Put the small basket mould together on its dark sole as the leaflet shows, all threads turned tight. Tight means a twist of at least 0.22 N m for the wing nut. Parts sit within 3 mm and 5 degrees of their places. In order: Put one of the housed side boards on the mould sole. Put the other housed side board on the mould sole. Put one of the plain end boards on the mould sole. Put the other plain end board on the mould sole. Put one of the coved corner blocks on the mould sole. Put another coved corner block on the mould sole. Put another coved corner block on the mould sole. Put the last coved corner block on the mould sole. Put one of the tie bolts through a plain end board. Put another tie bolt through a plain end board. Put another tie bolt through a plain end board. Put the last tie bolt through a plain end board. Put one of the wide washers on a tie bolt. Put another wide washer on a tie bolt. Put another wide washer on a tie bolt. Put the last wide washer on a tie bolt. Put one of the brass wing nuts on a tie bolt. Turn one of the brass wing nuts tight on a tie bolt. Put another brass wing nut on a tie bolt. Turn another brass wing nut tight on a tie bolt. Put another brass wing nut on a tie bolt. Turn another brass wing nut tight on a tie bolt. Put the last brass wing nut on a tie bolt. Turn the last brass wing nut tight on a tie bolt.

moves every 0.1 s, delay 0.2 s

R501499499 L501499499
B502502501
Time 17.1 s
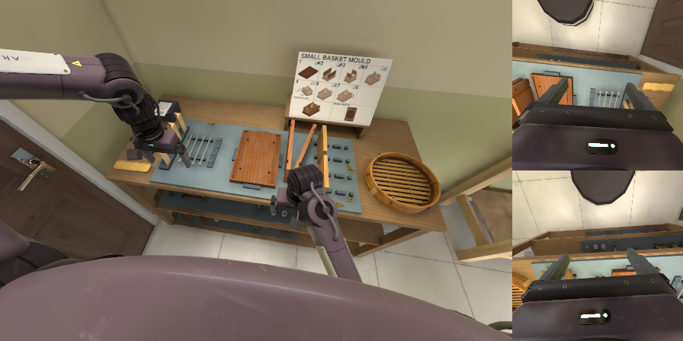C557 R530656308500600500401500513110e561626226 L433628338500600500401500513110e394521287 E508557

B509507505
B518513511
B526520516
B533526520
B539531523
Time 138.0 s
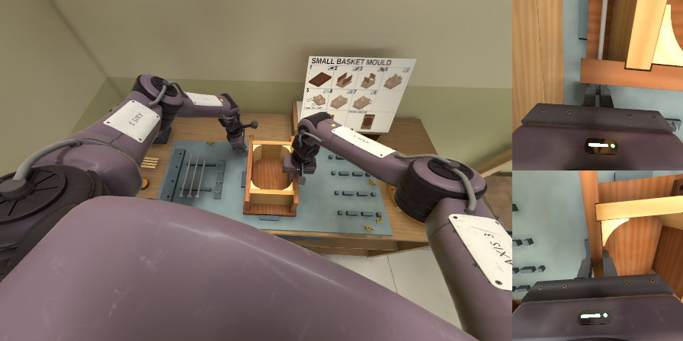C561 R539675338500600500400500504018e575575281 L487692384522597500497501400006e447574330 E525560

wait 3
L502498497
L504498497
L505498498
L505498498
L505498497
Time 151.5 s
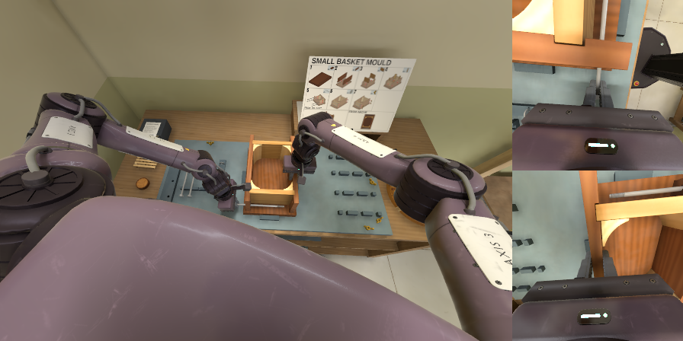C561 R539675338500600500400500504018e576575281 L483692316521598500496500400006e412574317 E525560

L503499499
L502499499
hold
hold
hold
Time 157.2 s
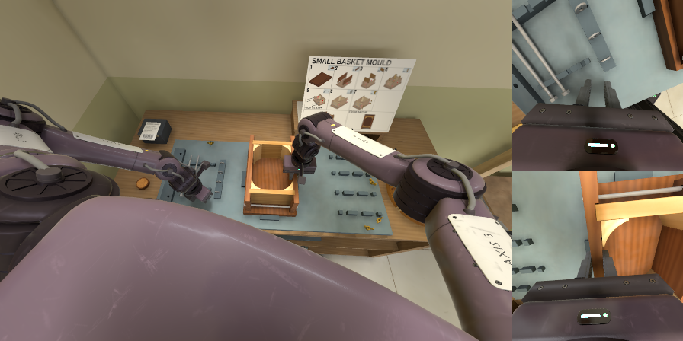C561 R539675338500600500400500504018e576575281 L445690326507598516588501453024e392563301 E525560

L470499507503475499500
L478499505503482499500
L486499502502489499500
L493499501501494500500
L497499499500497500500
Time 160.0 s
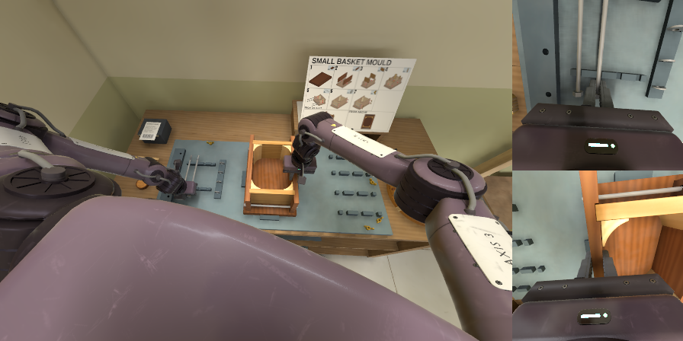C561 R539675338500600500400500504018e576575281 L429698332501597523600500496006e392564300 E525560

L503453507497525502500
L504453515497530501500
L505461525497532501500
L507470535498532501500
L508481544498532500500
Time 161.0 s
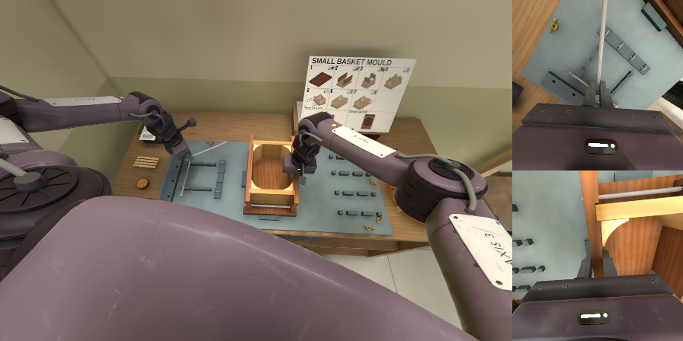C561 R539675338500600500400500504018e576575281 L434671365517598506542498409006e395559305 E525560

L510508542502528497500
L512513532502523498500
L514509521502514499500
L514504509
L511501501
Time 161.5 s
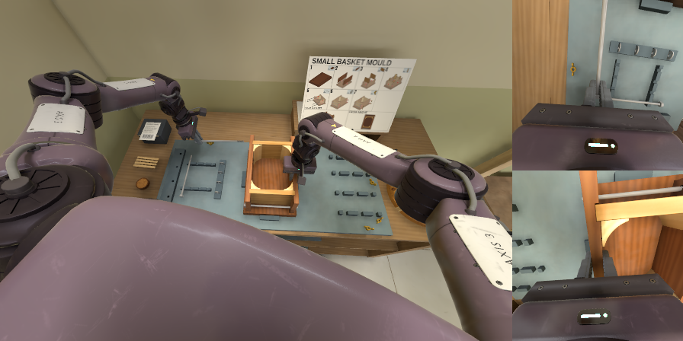C561 R539675338500600500400500504018e576575281 L440676385522597498497499400006e416567322 E525560

L506500498
L503499498
L502499498
hold
hold
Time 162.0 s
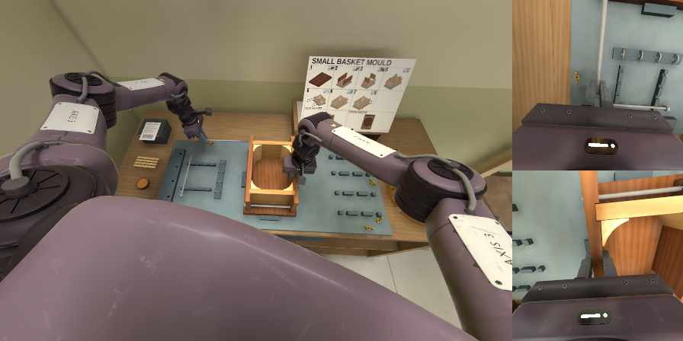C561 R539675338500600500400500504018e576575281 L443677386522597499497500400006e418568323 E525560

hold
L500498497500500499500
hold
hold
hold
hold
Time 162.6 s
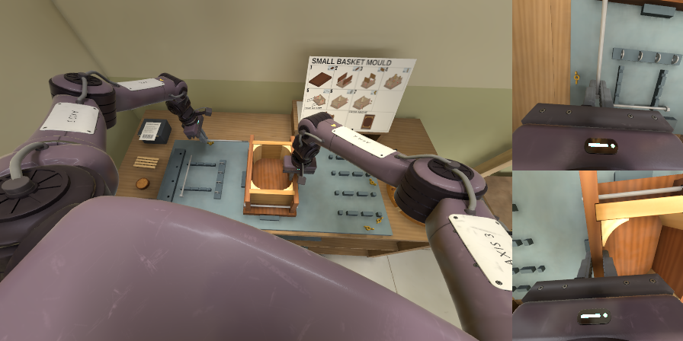C561 R539675338500600500400500504018e576575281 L443677386523597499497500400006e418568323 E525560

hold
L501498497
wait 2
L501498498
hold
L502498498
L504498498
L506498498
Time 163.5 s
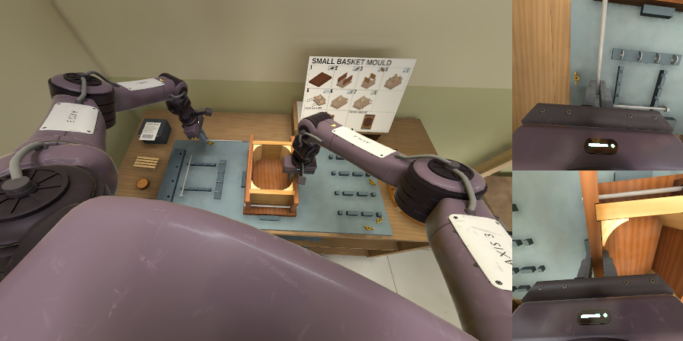C561 R539675338500600500400500504018e576575281 L444677386523597499497500400006e418568323 E525560

L506498498
L505498497
L505498497
L503498498
hold
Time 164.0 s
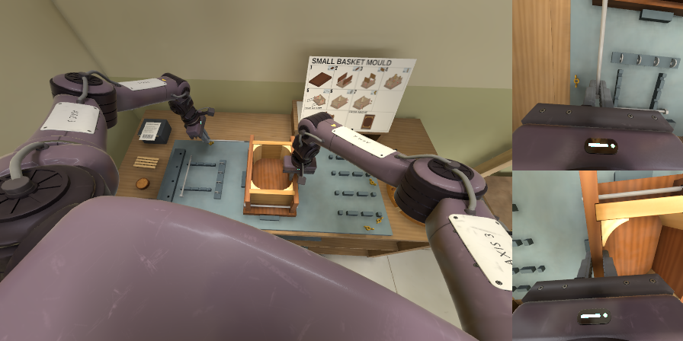C561 R539675338500600500400500504018e576575281 L446677386523597499497500400006e418568323 E525560

hold
hold
L505498498
L512498497
L526498496
L537499496
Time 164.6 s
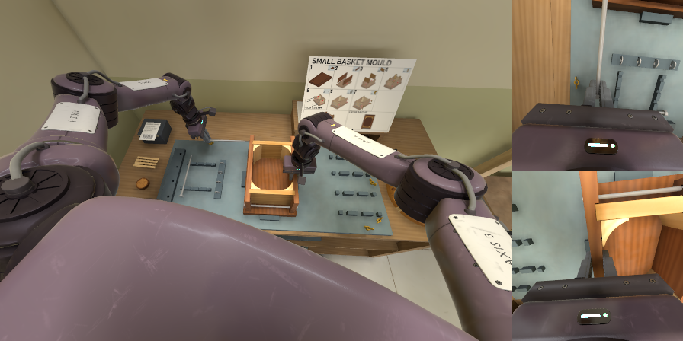C561 R539675338500600500400500504018e576575281 L449677386523597499497500400006e419568323 E525560

L543499496
L544498496
L544498496
L542498496
L537498496
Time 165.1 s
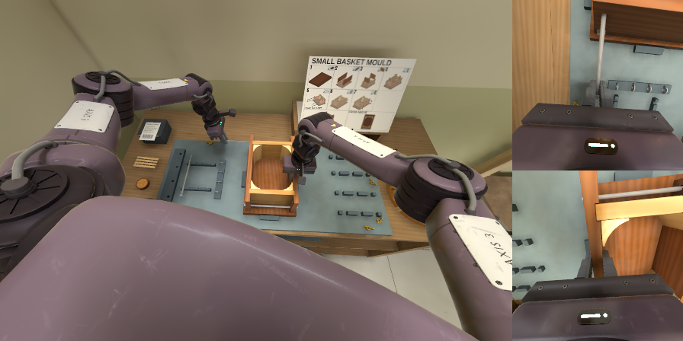C561 R539675338500600500400500504018e576575281 L471677385523597499497499400006e427570327 E525560

L531498497
L524499497
L517499497
L510498497
L506498498
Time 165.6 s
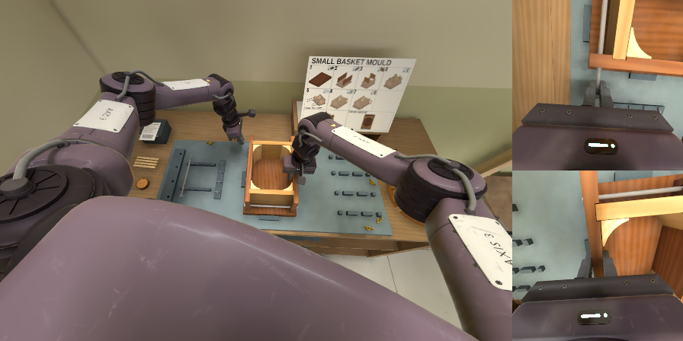C561 R539675338500600500400500504018e575575281 L486677384523597499497500400006e436571329 E525560

L503498498
hold
hold
L501499498
hold
hold
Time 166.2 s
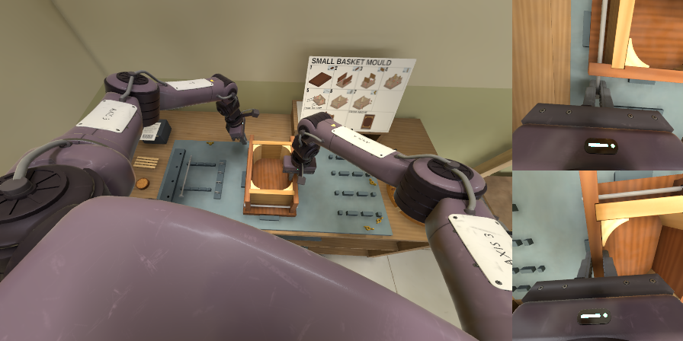C561 R539675338500600500400500504018e576575281 L488677384523597499497500400006e437571329 E525560

hold
L502498497
L504498497
L505498497
L505498498
L505498498
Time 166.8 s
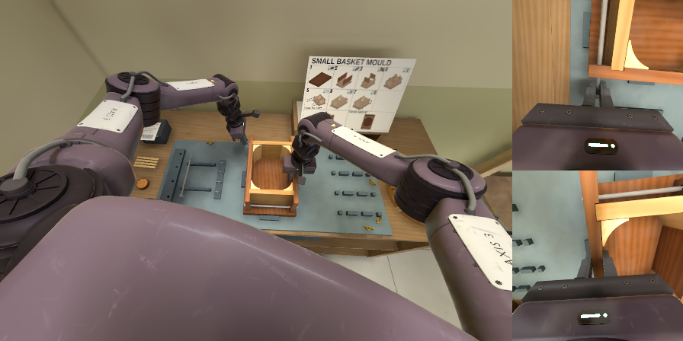C561 R539675338500600500400500504018e576575281 L489677384523597499497500400006e438572329 E525560

L505499498
hold
hold
hold
L501498497500500500522
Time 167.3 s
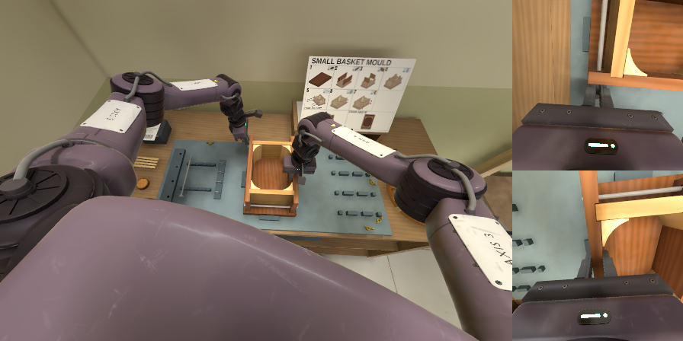C561 R539675338500600500400500504018e576575281 L491677384523597499497500400006e440572329 E525560

hold
hold
hold
L501499498
hold
L495499498
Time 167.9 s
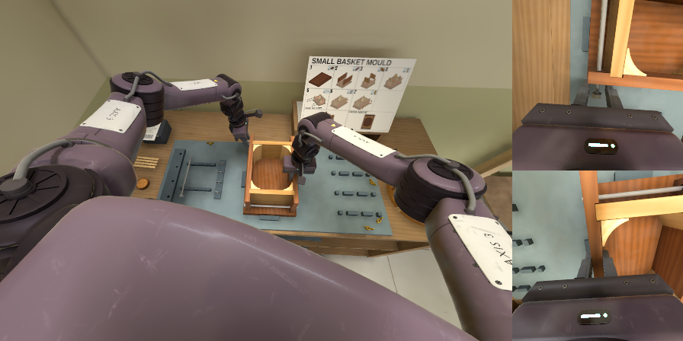C561 R539675338500600500400500504018e576575281 L491677384523597499497499400028e440572329 E525560

L486499498
L478499499
L476498499
L481498499
L491499499
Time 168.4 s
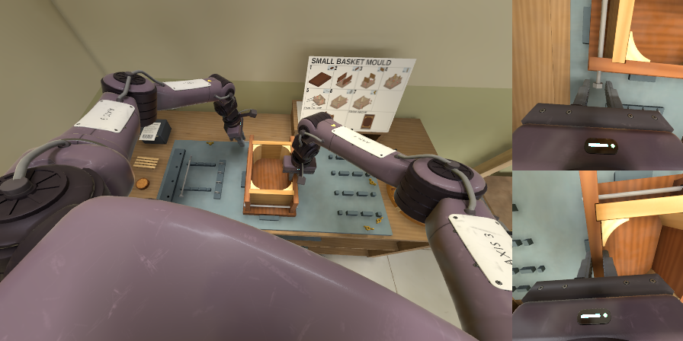C561 R539675338500600500400500504018e576575281 L483677384523597499497499400028e434571328 E525560

hold
hold
L501498497500500500472
hold
hold
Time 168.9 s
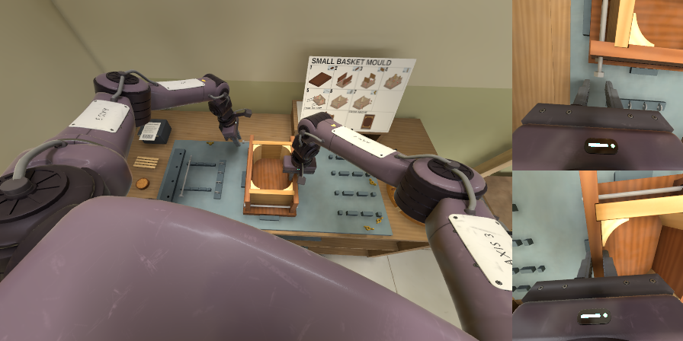C561 R539675338499600500400499504018e576575281 L481677384523597499497499400028e433571328 E525560

hold
hold
hold
L506499498
L515499498
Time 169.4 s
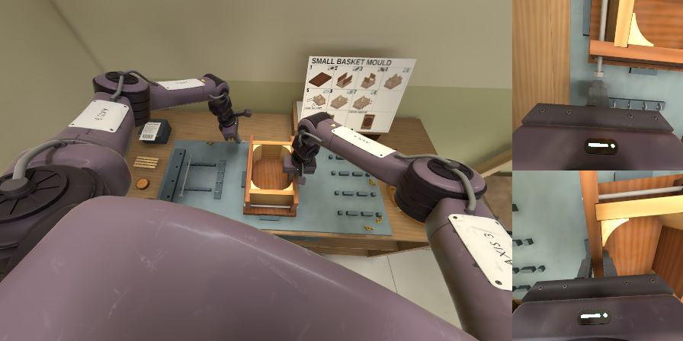C561 R539675338500600500400500504018e576575281 L481677384523597499497499400000e433571328 E525560

L520499497
L519499497
L513499497
L506498498
hold
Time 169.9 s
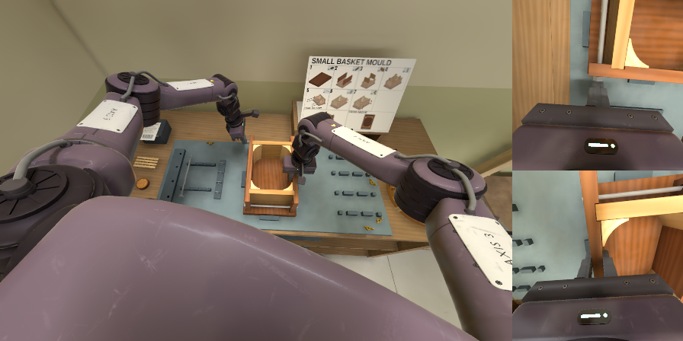C561 R539675338499600500400499504018e575575281 L489677384523597499497499400000e438572329 E525560

hold
hold
L495497498
L488496497500499500500
L479498490500492501500
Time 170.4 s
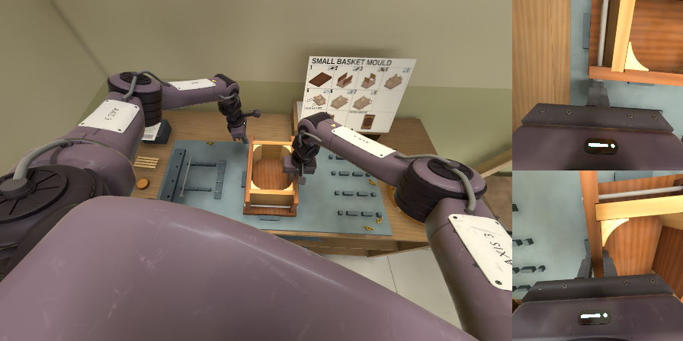C561 R539675338500600500400500504018e576575281 L489677384523597499497499400000e438571329 E525560

L472501481499485502510
L464505472499478503507
L459507466499473503510
L456508463499471503500
L457508463500470502505
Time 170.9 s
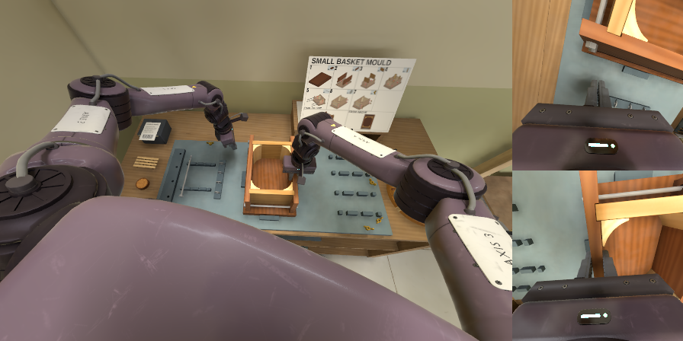C561 R539675338500600500400500504018e576575281 L472678373518598504528498404010e418571322 E525560

L457509463500470502500
L457509463500471502506
L457508463501471501500
L456508462502470500503
L456509463502470500500
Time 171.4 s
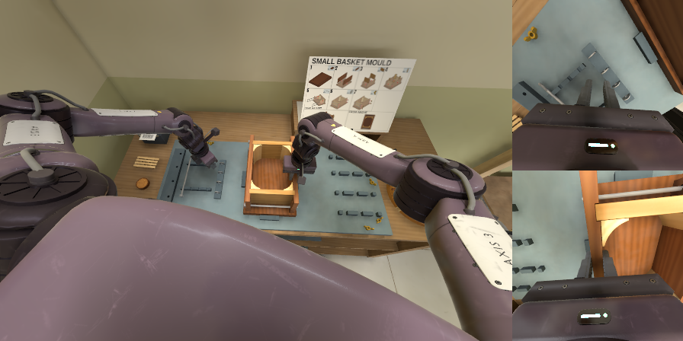C561 R539675338500600500400500504018e576575281 L448684354510599513576501434021e397566307 E525560

L457509464502471499500
L459508465503473499500
L463507468503475499500
L473504476502481499500
L482503483502488499500
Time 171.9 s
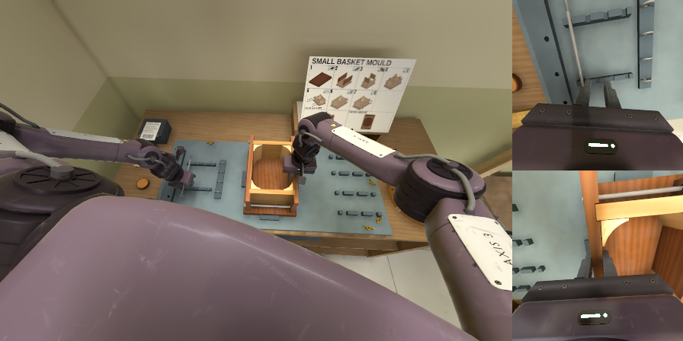C561 R539675338500600500400500504018e576575281 L426688335503598521598501483024e388558295 E525560

L490502490501493499500
L494500494500496500500
L498499497
L500500497
L500500498501500500500
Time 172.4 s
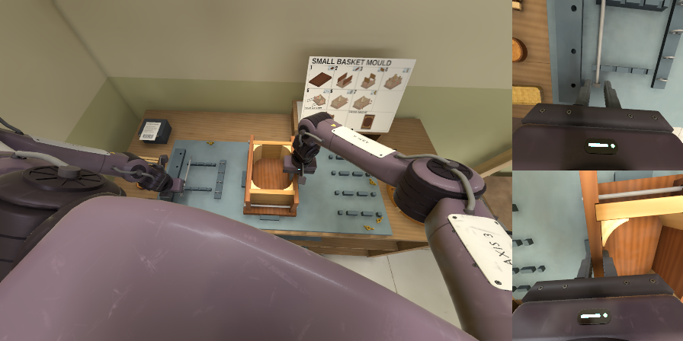C561 R539675338500600500400500504018e576575281 L420690330500598522600500496024e386556293 E525560

L500499499
hold
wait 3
L501499500
hold
hold
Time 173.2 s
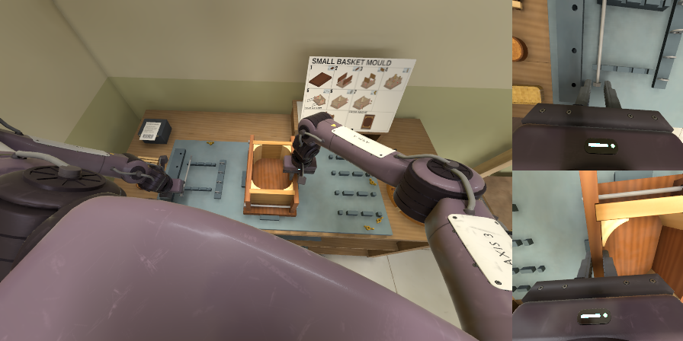C561 R539675338500600500400500504018e576575281 L420690330500597523600500496024e386556293 E525560

hold
L500514502
L500527506499499500500
L500526505
L500516503500500500500
L500507500
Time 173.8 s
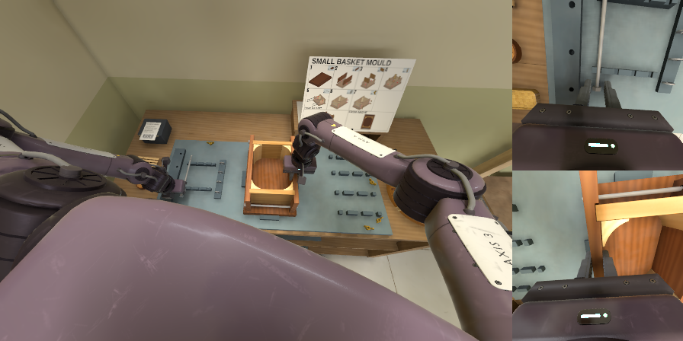C561 R539675338500600500400500504018e576575281 L420697332501598522600500497024e389563297 E525560

hold
hold
L500499499500500500476
hold
hold
hold
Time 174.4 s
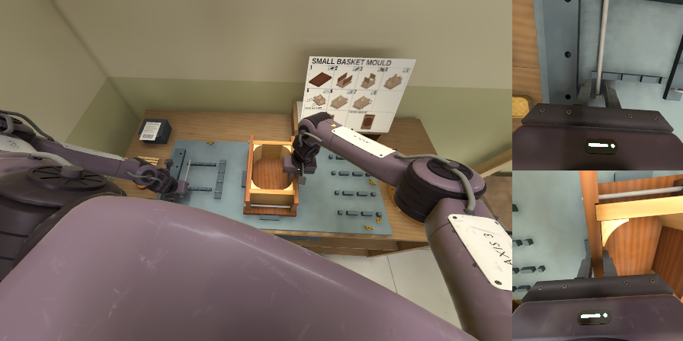C561 R539675338500600500400500504018e576575281 L420701333501598522600500497024e390565297 E525560

hold
hold
hold
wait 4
L500494499
L500487499500502500500
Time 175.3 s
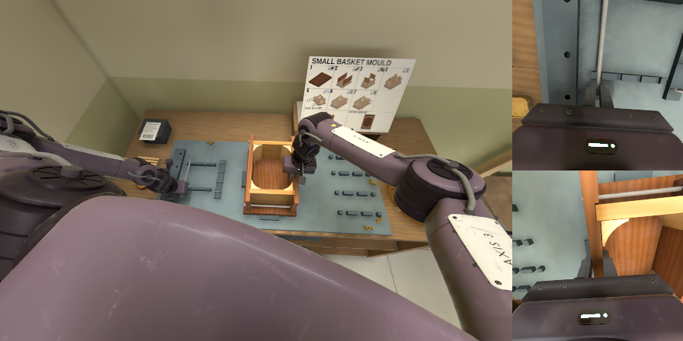C561 R539675338500600500400500504018e576575281 L420701333501598522600500497006e390565297 E525560

L500477499499511501500
L502469498498522502500
L503466497497530501500
L504466496497534501500
L505467494498535501500
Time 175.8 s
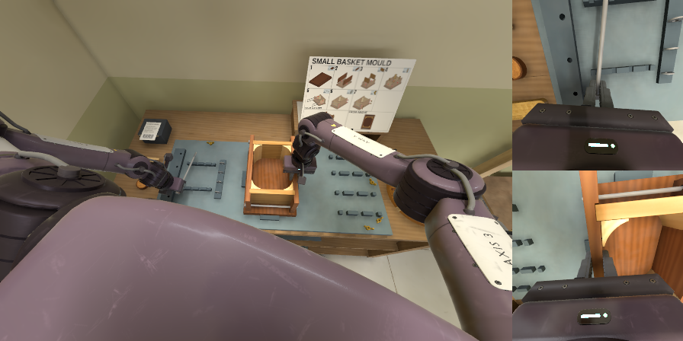C561 R539675338500600500400500504018e576575281 L420688333505598518595501467006e386555293 E525560

L507468492498535500500
L511471489499535499500e494487487
L515476485500535499500e496491489
L520486479500536498500e499496496
L523497476500536497500e501501503
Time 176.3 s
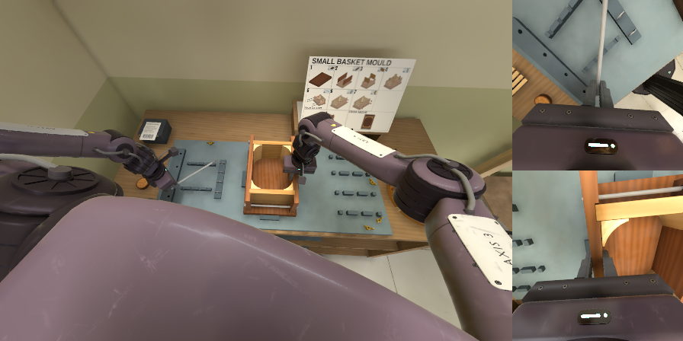C561 R539675338500600500400500504018e576575281 L425672328514599509553500415006e383546285 E525560

L523508477501535497500e502510508
L522513480502532496500
L521512487502520497500
L520508493501507499500
L515503496
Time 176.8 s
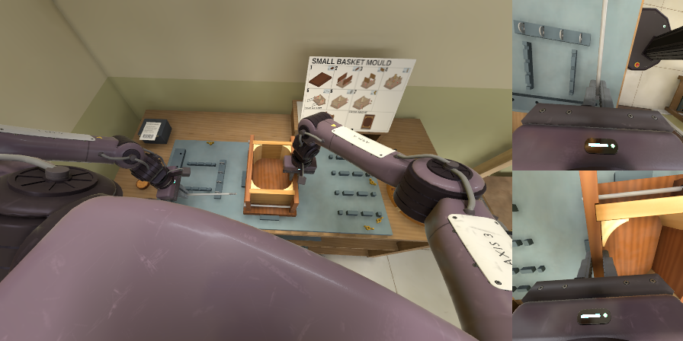C561 R539675338500600500400500504018e576575281 L437676318522598500498500400006e384549288 E525560

L509500497
L504500498
hold
hold
hold
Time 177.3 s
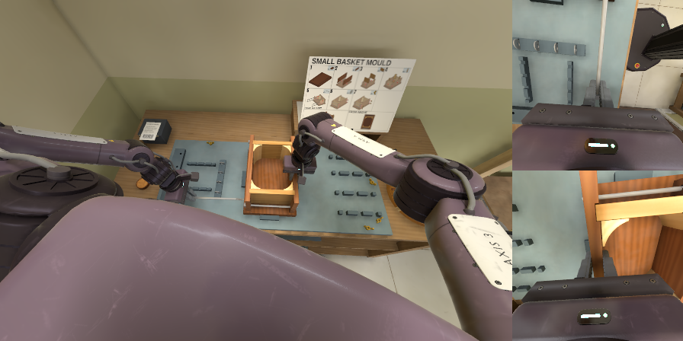C561 R539675338500600500400500504018e576575281 L441677317522598500497500400006e385552291 E525560

hold
L504498498
L506498498
L506498498
L505498499
L505499499
L505499499
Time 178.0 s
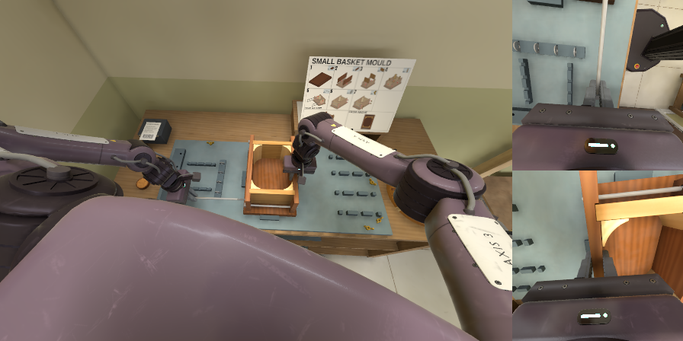C561 R539675338500600500400500504018e576575281 L443677317522598500497500400006e385552291 E525560

hold
hold
hold
L505499498
L512499498
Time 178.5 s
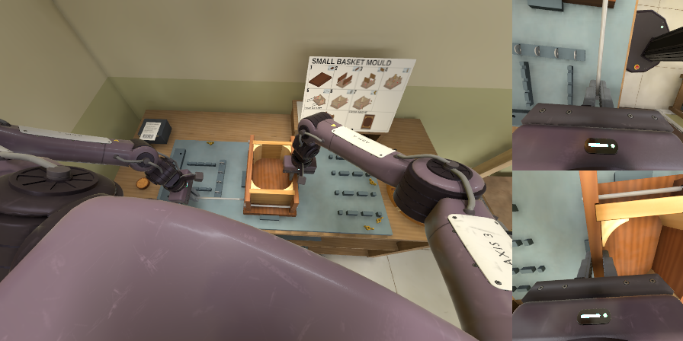C561 R539675338500600500400500504018e576575281 L445677317522598500497500400006e385553292 E525560

L525499497
L537499497
L543499497
L543499497
L543499496
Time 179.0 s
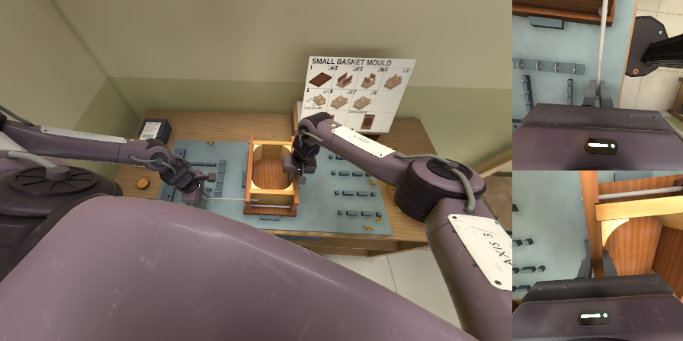C561 R539675338500600500400500504018e576575281 L460677316522598500497500400006e390560298 E525560

L542499497
L537499497
L531499497
L524498498500500499500
L517498498
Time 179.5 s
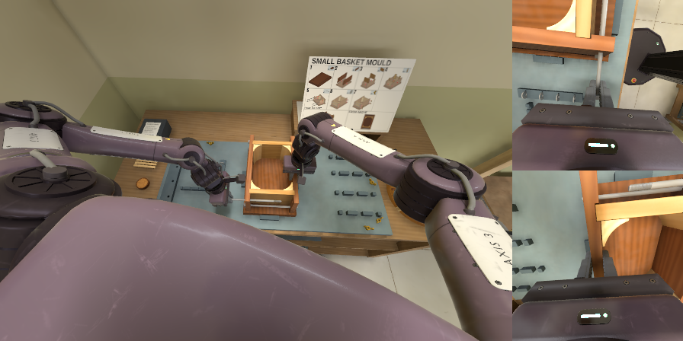C561 R539675338500600500400500504018e576575281 L480677315522598500497500400006e400572308 E525560

L510499498
L507499498
hold
L502499499
hold
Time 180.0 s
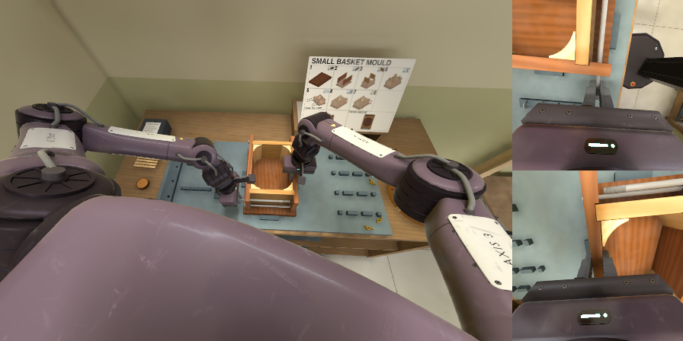C561 R539675338500600500400500504018e575575281 L486677315522598500497500400006e403574310 E525560

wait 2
L503499498
L505500498
L505500498
L504499498
L505499498
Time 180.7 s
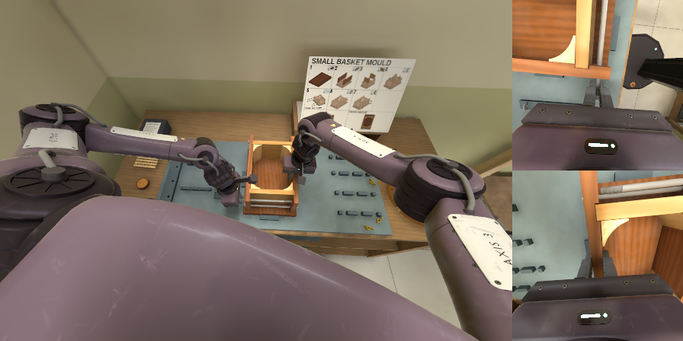C561 R539675338500600500400500504018e575575281 L487677315522597500497500400006e405575311 E525560

L505499499
L503499499
hold
hold
L501499498500500500522
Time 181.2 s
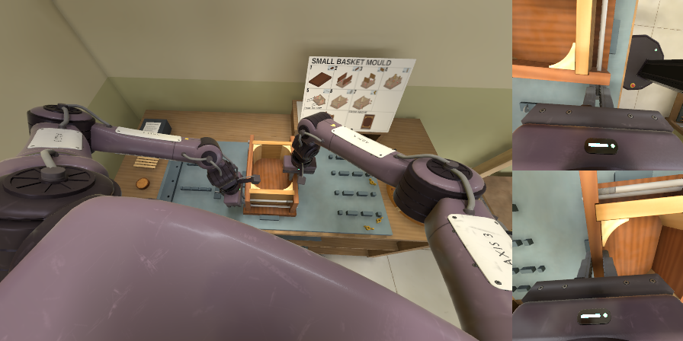C561 R539675338500600500400500504018e575575281 L489677315522598500497500400006e406576311 E525560

hold
hold
hold
hold
hold
hold
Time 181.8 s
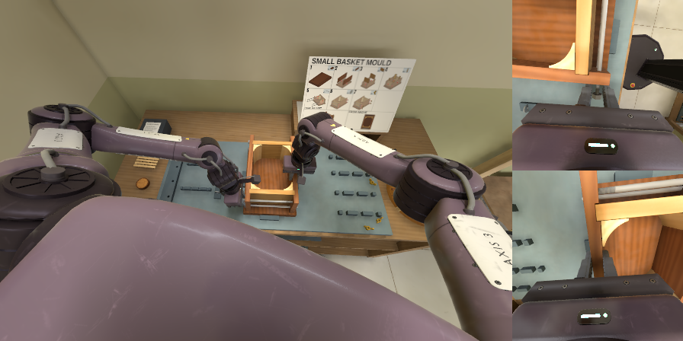C561 R539675338500600500400500504018e576575281 L489677315522598500497500400028e406576311 E525560

hold
L496499499
L486499500
L478500500
L475500499
L481499499
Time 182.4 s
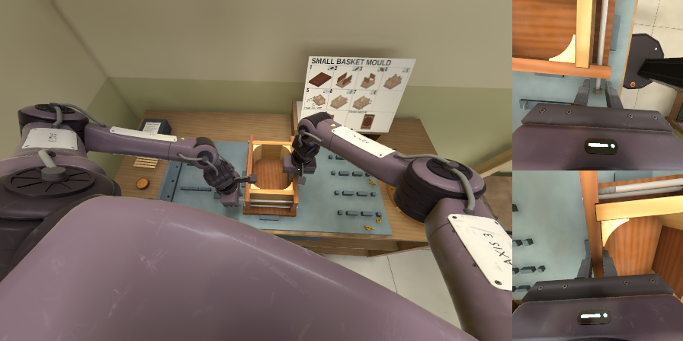C561 R539675338500600500400500504018e575575281 L483677315522598500497500400028e402573309 E525560

L492499499
hold
hold
L500500499500500500472
hold
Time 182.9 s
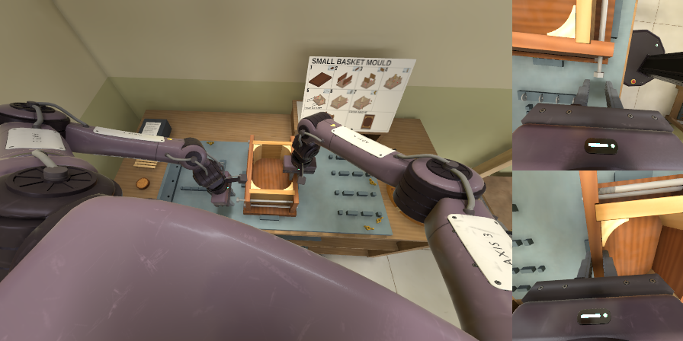C561 R539675338500600500400500504018e576575281 L479677315522598500497500400028e399571307 E525560

hold
hold
hold
hold
L503499498
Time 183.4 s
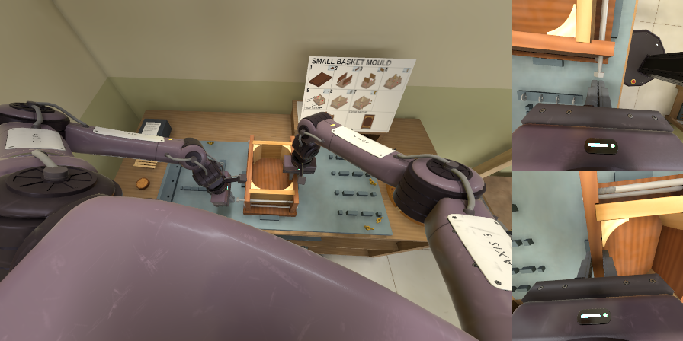C561 R539675338500600500400500504018e576575281 L479677315522597499497500400000e399571307 E525560

L507499498
L511499499
L513499499
L514499498
L513499498
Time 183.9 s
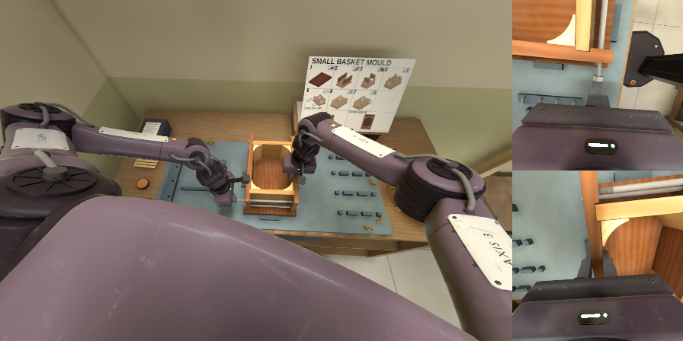C561 R539675338500600500400500504018e576575281 L483677315522597499497500400000e401573308 E525560

L511499499
L507499499
L504499498
hold
L502499499
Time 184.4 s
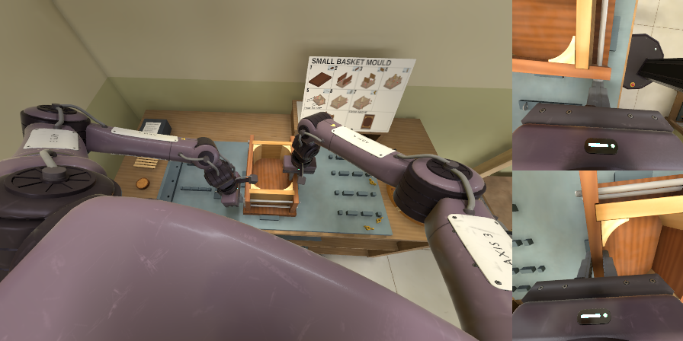C561 R539675338500600500400500504018e576575281 L487677315522598499497500400000e404575310 E525560

hold
hold
hold
R501499498500500500520
hold
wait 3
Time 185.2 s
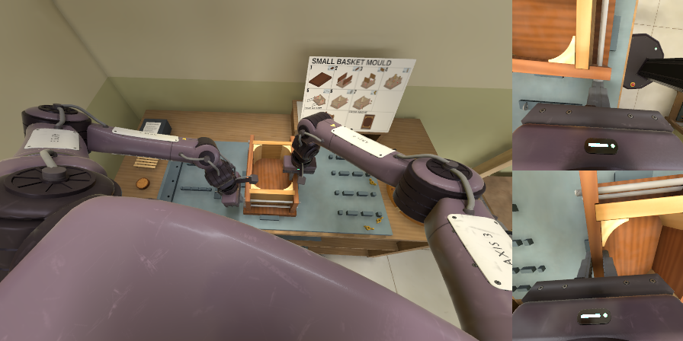C561 R539675338500600500400500504026e576575281 L487677315522598499497500400000e405576311 E525560

hold
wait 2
R500489499 L496497499
R500477498 L490495499
R501462498 L487494499
R503451497e516473501 L487491499
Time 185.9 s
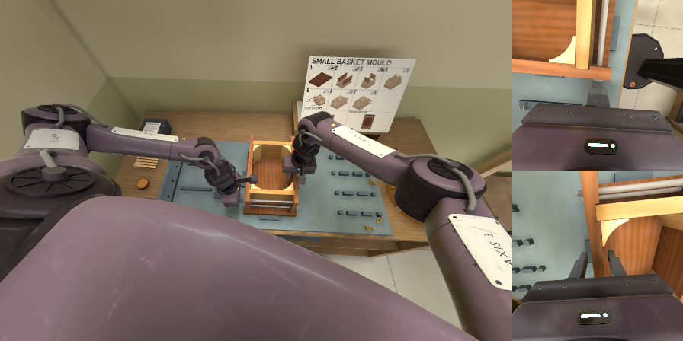C561 R539672338500600500400500504038e577573281 L486676315522598499497500400000e402574309 E525560

R509446497e518463501 L480481501
R517450495500500500500e518457501 L470470503
R530462492e523458495 L465465504
R542477489e527464488 L464464504
R549493488e528480484 L465464504
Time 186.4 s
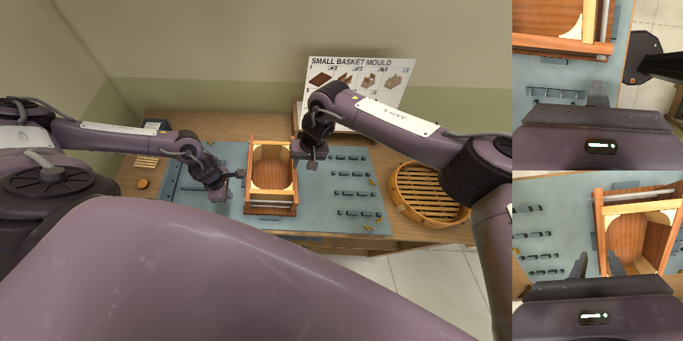C561 R544646337500600501400500503038e589553280 L474666316522597500497500400000e392561301 E525560

R550504489e525495483 L468466504
R539511492e517503488 L474473503
R524513494e509506494 L481482502
R510509497e502504499 L490491501
R503503499500500500500
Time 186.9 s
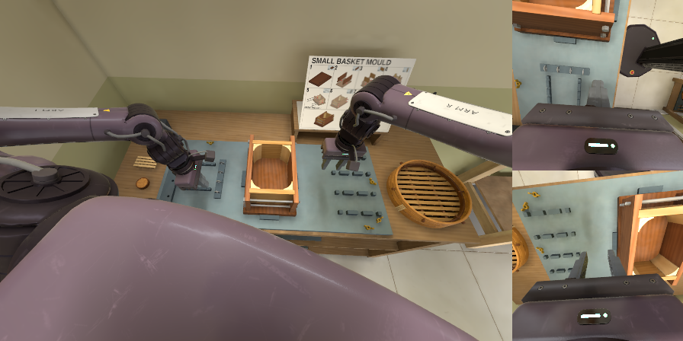C561 R567646333500600500400500504038e601549273 L456649319522597500497500400000e382546287 E525560

hold
hold
R501499497
hold
L501499497
